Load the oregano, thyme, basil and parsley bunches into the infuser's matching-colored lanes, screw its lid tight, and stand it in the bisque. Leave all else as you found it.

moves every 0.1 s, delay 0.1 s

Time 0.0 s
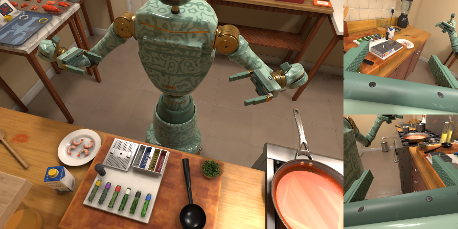C553 R419645422593507465466484407110e387690491 L557634378404507473473500596110e624682441

hold
B502499498
B506498492
B511496485
L499500499 B517493478
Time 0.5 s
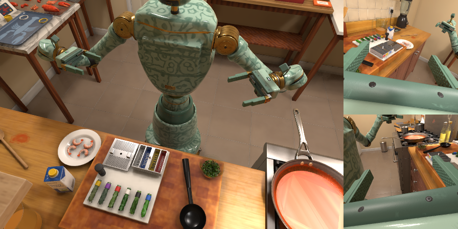C553 R417645422593507463465484408110e386690491 L554634376404507475475500597110e623682439

B522491472
B525490468
B527489465
R500499501 B528488463
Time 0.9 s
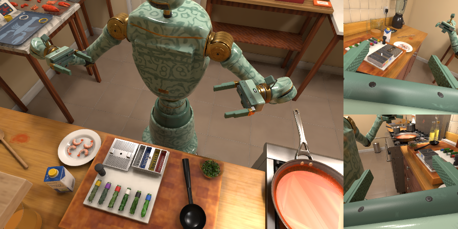C553 R405646422589507455457484411110e381690493 L537635364402507483483500599110e613682422

B528488463
B527489465
B524491469
B520493474
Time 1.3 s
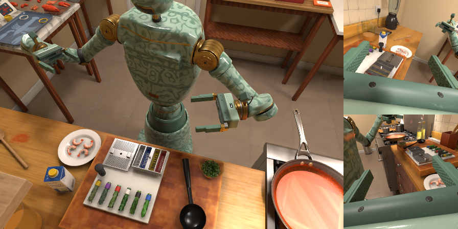C553 R389645423584507446447484416110e373690497 L515635351400507494494500600110e596682401

B515494481
B510496488
hold
hold
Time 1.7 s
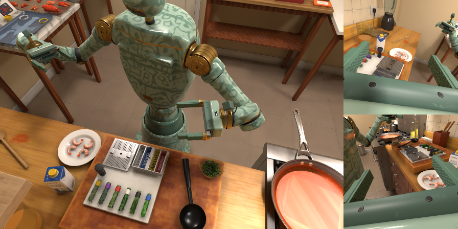C553 R382646424581507442443484419110e370690499 L504634346400508499499500600110e586682390

hold
hold
hold
hold
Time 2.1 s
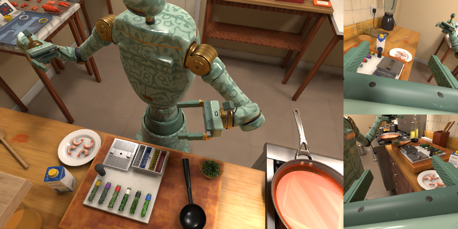C553 R383645424581507442443484419110e370690499 L505634346400507499499500600110e586682390

hold
R505500492502500501500 L493502497503495496500
R510500481503500502500 L485504493506489492500
R514500472505499504500 L478507490509484488500
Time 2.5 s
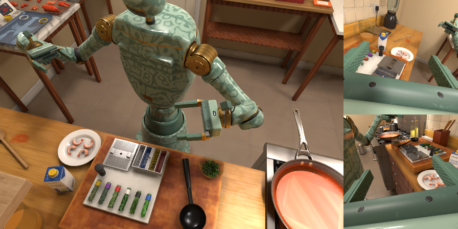C553 R384645422581509442444485419110e369690498 L503635345401512494494497600110e587681389

R518501465506499505500 L473509489511480485500
R519501462506500505500e489491470 L471509489512478484500
R518501464506500504500 L472507490512479485500
R513500473505500503500 L480505492509484489500
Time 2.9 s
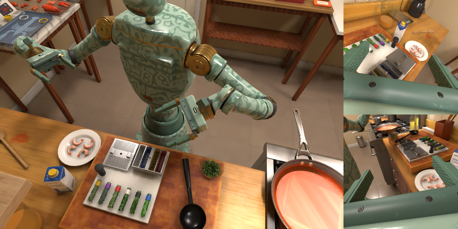C553 R392646406581520445446488416110e364686488 L491639340411536471464485592110e593663384

R509500482503500502500 L490503493505488493500
R507500487502501502500 L493503496504490494500
R507499488502501502500 L491503498504492494500
R506500487502500502500 L488503498504493495500
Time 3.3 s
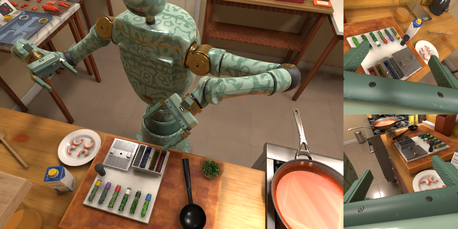C553 R397646398581525446447491416110e362683479 L486641338423549460446483582110e597623384

R508501482503500502500 L487504495506490493500
R513500473504500503500 L482506493509485489500
R517500466506499504500 L475508493511481486500
R518500462506499505500e502485458 L472509492512479484500e428445489
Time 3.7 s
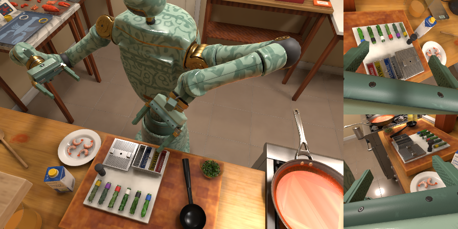C553 R402646389580532449448493415110e361680471 L480643335439563453429483569110e584597383

R518500461506500505500 L474509492512478484500e430467484
R519500462507500505500 L475508494512478484500e434485479
R518500465506500505500 L477507496512480485500e443504472
R514500472504500504500 L481506497509485488500e459523465
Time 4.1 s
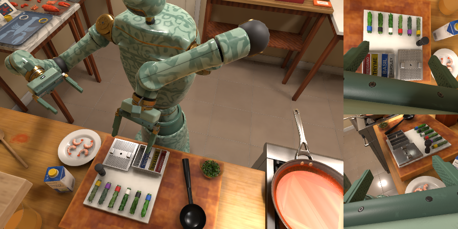C553 R410646372578543455450498413110e362672453 L468647331474583452408493539110e553581376

R510500480503500502500 L488504498506489492500e475530468
R506499491 L496501499503494497500e489519482
L500500500
hold
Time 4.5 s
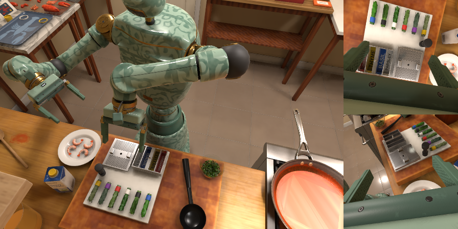C553 R414647365577547457451500413110e365667444 L463649330489589456403500525110e541590364

hold
hold
hold
B502499502
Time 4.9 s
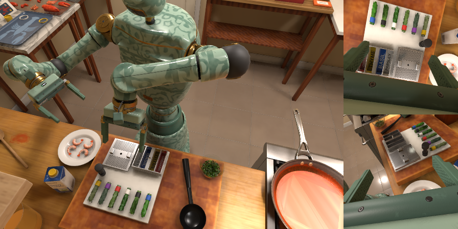C553 R414647365577547456450500413110e365668445 L464649330488589456403500525110e541590364

B504498506
B505497508
hold
hold
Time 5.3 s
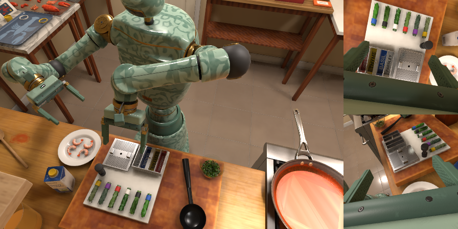C553 R414647363578547457452500412110e364668442 L464649328489589456403500524110e541590364

hold
hold
hold
hold
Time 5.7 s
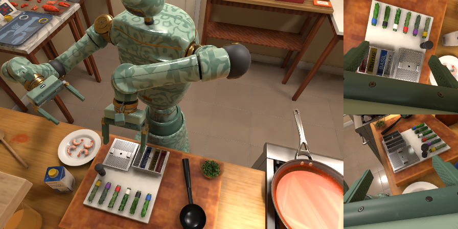C553 R414647363577547457452500412110e364668442 L464649329489589456403500524110e541590364

hold
hold
hold
L501500500501499501500
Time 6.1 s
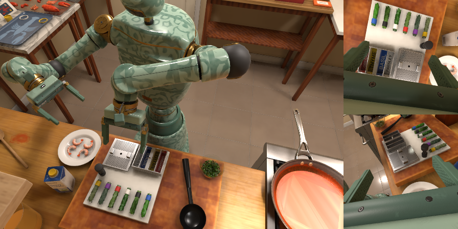C553 R414647363578547457452500412110e364668442 L464649329489589456403500524110e541590364

L503500501503496504500
L506501502505493507500e510501501
L508501502507491509500e514500503
L508501503509489511500e518502503
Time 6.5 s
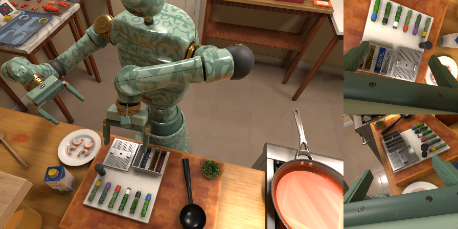C553 R414647363578547457452500412110e364668442 L466649329486590460402492516110e544591364

L509502504511486514500e522505502
L510501505513483517500e526506503
L510499507516480520500e529507505
L509498509520477522500e531510506
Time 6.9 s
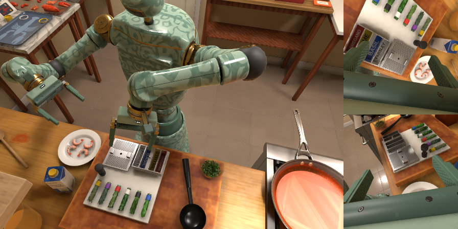C553 R414647363578547457452500412110e364668442 L470650331472592471406468490110e553593365

L508495509523475524500e534514507
L507492509526473526500e536517508
L507488508530470529500e538520510
L508483507535468532500e540526512
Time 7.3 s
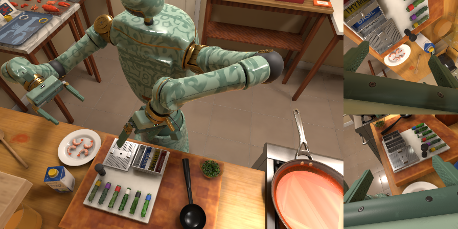C553 R414647363578547457452500412110e364668442 L473647335446583486437449441110e568598369

L511478502538467534500e542532515
L518475494538469534500e541537518
L527478487532474531500e538542520
L535487482520482523500e533545520
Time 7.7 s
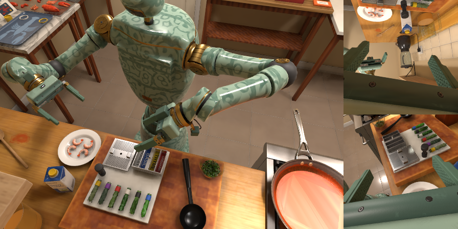C553 R414647363578547457452500412110e364668442 L479638334416553490497477403110e585611375

L537499481506491513500e524545516
L533511481494497504500e514542511
L528519483488502497500
Re500500500 L521525486485505494500e502536500
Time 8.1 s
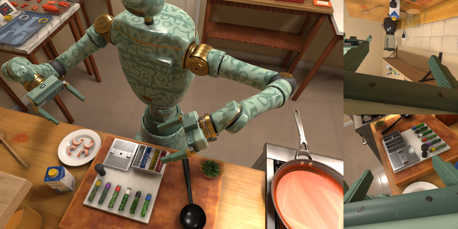C553 R414647363578547457452500412110e364668442 L494639326409538482512484402110e596631382

L513528488484507492500e496537495
L503529491484510491500e490535490
L494529494485512491500e484532485
L485526498485514491500e479527481
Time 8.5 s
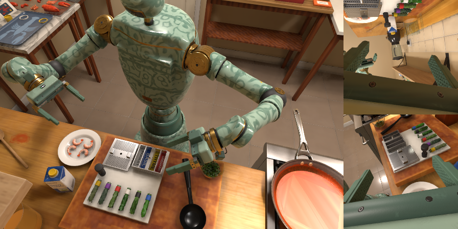C553 R414646363577547457452500412110e364668442 L497651321411543485497461408110e595647380

L477524500485516490500e474524477
L470520502485517490500
L465516504484519489500
L463512506483520488500
